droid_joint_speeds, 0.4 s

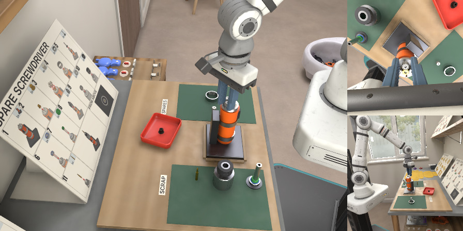R joints -45 11 121 0 48 -21, 349 295 181, 0 0 -100, 92 -40 0, 20. Torso joints 450. Camera 201 911 734, 31 -65 -70, -90 -43 1

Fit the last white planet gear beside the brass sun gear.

[0.03, -0.08, -0.04, 0.00, 0.11, -0.03, 0.82, 0.000]
